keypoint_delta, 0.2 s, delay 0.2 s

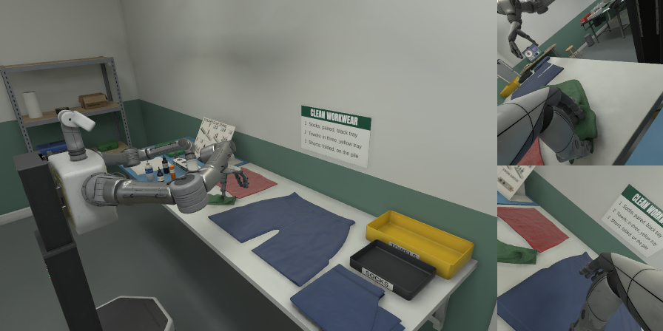R -113 660 1328, 0 100 1, 72 -1 69, 104, tips 9 -10 133, 25 111 135, 6 113 135, -12 113 132. L -386 833 1772, 0 100 -1, -35 1 94, 39, tips 14 -23 134, 25 -78 135, 6 -78 135, -11 -78 131. Base. Camera 851, -2 38 92, 100 6 0

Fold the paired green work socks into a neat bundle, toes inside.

R500500500t500500500i500502500m500500500r500500500 L501503497503499492496500512t501495501i500506500m500506501r499506500 B500500500
